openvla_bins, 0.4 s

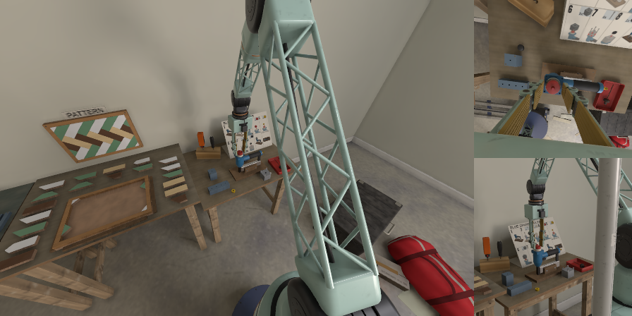R 18 -52 1039, 0 76 66, 90 -29 33, 51. Base. Head -18 41. Camera 867, 0 -75 -66

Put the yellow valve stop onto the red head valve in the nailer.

121 123 85 129 128 128 55 128 128 128 128 128
